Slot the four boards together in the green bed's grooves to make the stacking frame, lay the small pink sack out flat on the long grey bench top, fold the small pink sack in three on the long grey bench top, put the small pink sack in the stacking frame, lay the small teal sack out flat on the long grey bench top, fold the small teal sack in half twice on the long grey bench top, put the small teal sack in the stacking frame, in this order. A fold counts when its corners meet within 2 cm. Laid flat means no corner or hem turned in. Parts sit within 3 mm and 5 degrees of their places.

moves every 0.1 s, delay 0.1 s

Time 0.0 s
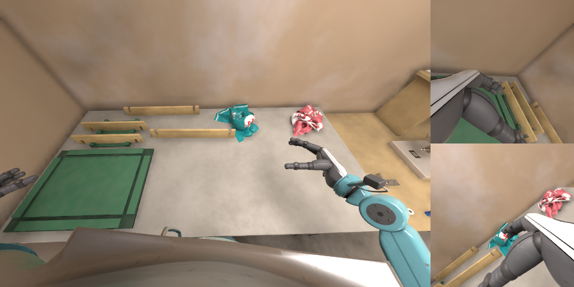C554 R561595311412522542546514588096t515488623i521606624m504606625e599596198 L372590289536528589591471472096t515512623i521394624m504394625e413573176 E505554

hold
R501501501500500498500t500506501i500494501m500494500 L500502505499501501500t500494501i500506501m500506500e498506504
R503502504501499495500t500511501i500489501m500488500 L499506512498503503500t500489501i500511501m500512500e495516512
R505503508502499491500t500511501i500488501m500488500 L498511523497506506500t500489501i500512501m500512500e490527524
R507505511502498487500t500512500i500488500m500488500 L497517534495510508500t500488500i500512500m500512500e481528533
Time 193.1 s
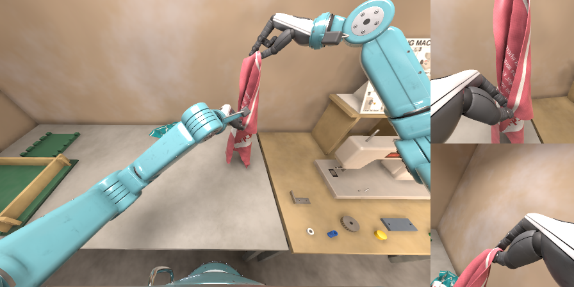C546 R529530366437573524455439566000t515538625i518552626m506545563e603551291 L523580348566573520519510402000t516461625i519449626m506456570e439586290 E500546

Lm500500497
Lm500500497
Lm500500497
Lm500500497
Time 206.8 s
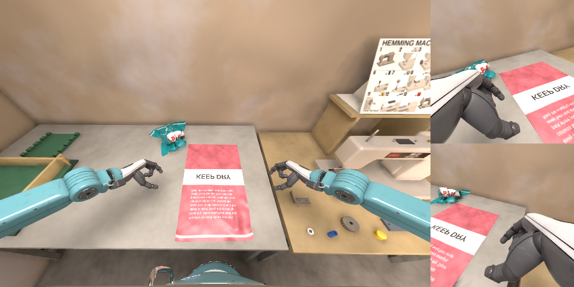C546 R560625324444583501501499600034t515513625i515580625m506544574e630569241 L443625325557582500499501400033t515487625i515420626m506456574e372568244 E500546

R506498508 L494499509
R502499503
hold
hold
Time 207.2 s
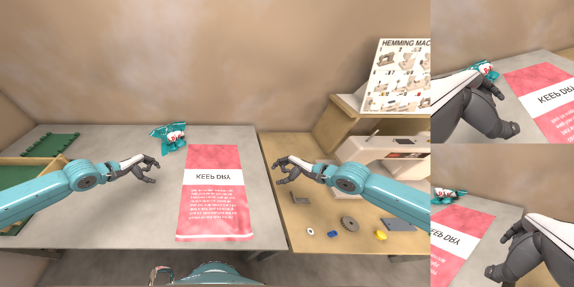C546 R562624327444583501501500600034t515513625i515580625m506544574e629568244 L441624329556583499499500400033t515487625i515420626m506456574e372568247 E500546

R496504493499498501500t500504500i500497500 L504503493500502499500t500496500i500503500
R490507484499495501500t500506500i500495500 L508507484499505499500t500493500i500505500
R484512473498492501500t500506500 L514512471498509498500t500494500i500505500
R479516465497489502500t500505500i500495500 L519516462497512497500t500495500i500506500
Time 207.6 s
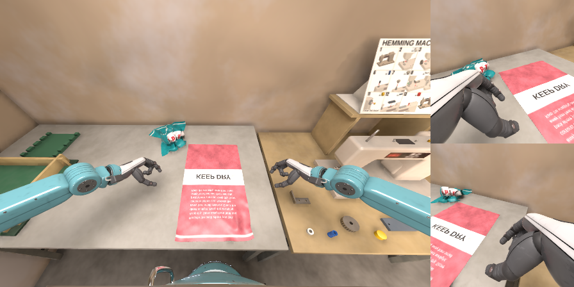C546 R559626323443582497496501600028t515517625i515577625m506544574e630568244 L443626324557582496494499400028t515483625i515423626m506456574e372567246 E500546

R475518460497487503500t500504500i500495500 L521518457496513497500t500499500i500502500
R474518459497487503500t500502500i500498500 L522519456496514497500t500495499i500506499m500500499
R474518459497487503500t500507499i501494499m500500498 L522519456497514497500t500498500i500502500m500500501
R474518459497487503500t500501500i500499500m500499500 L522519456497514496500t500497499i500505499m500501500
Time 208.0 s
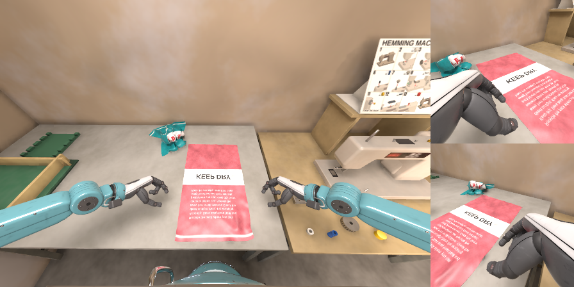C546 R549634306442580483478505597022t515521625i515573625m506544574e630569241 L452634305558579481475495403021t515478624i515428625m506456574e371567244 E500546

R475518460497487503500t500505499i500495499m500500499 L522518457497514497500t500494499i501508499m500500498
R476517462497487503500t500498500i500501501m500500501 L521517459497513497500t499500500i500499500m499500500
R479514467497489503500 L519515465497512497500t500501500i500497500m500500501
R483512473498492502500e496507503 L515512472497510498500t500503501
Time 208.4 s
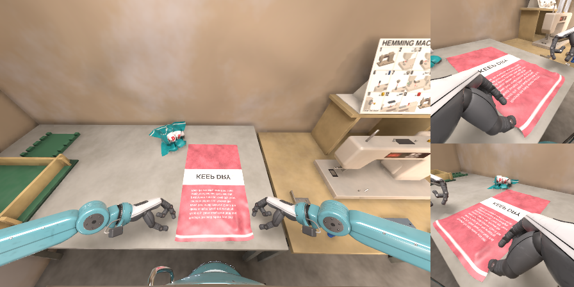C546 R539641288443576469460507591018t515524624i515570625m506544573e628573240 L461641287557575466456493410016t515475624i516432625m506457573e372570242 E500546

R488508482498494501500e497505503 L510508480498507499500
R493505490499496501500 L506504488499504499500
R497502495 L503502495
R499501498
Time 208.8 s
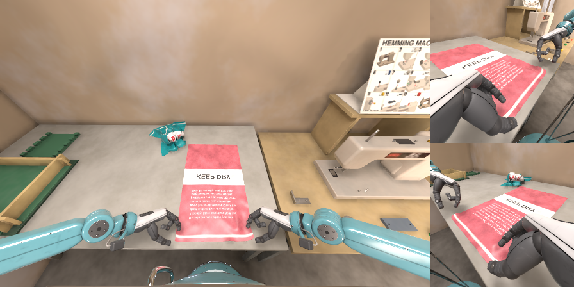C546 R534644281444574463453508588020t515523624i516571626m506544574e626576241 L465644279555573460448492415020t515478625i515428625m506457575e374573242 E500546

hold
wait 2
R500504500 L500504500
R500509500 L500509500e502503503
R500515500 L500515500
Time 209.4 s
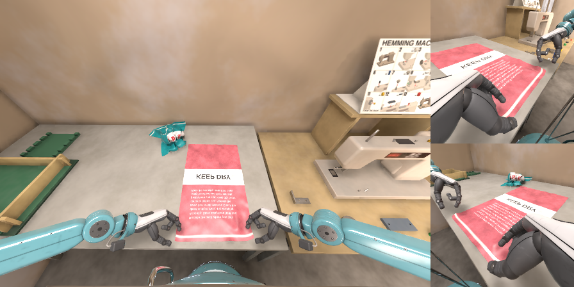C546 R534645281444574463453508588020t515523624i516571626m506544574e626576241 L465645279555573460448492415020t515478625i515428625m506457575e374574242 E500546

R500518500 L500518501
R501518500 L499518500
R500515500 L500515499
R500511500 L500511500
